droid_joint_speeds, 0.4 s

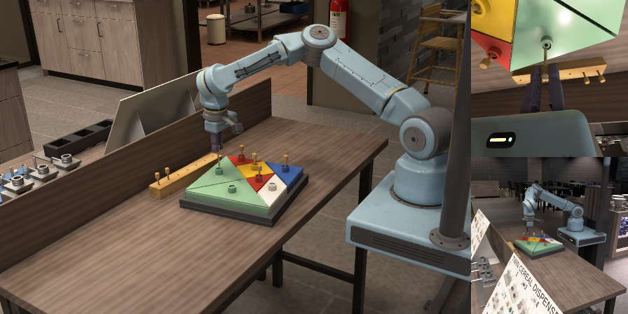R joints 19 63 76 91 141 -90 -87, 593 195 939, 5 0 -100, 1 100 0, 11. Torso joints 503. Base. Camera -274 1289 1530, 54 -74 -41, -82 -57 -4

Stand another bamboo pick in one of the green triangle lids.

[0.02, 0.01, 0.01, 0.03, -0.03, 0.03, 0.00, 1.00, 0.000, 0.000, 0.000, 0.000]
